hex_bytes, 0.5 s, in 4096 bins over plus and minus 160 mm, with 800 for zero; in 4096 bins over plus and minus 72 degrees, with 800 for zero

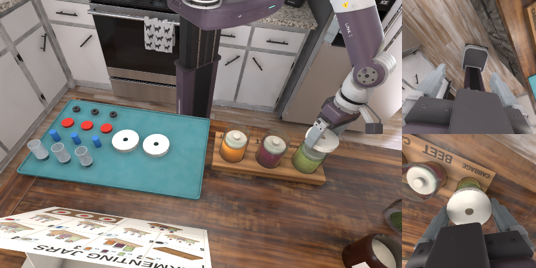R 387 478 416, 0 100 -1, 90 0 43, 86. L 494 341 766, 0 100 0, -77 0 -63, 94. Base. Camera 641, 6 76 64, 100 -8 0

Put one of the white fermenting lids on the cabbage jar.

8057F78A38008008002E5800800800800800800000800800800
